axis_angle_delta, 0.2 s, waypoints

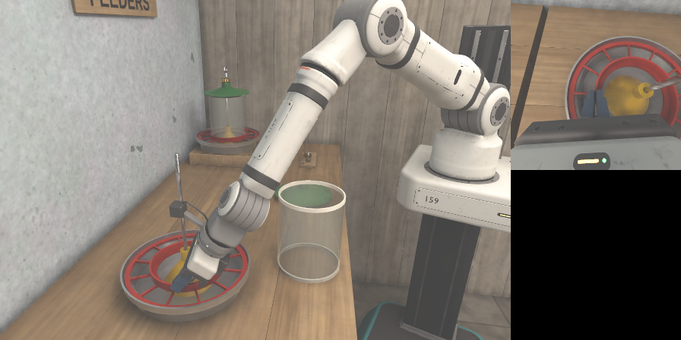R 643 -411 837, 22 -55 -80, -88 -48 9, 3. Base. Camera 1032 21 1296, -78 -51 -37, -54 84 -1

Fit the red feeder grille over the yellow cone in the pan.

position: -0.1 0.0 -0.2; gripper: 0.0
base: 0.0 0.0 0.0
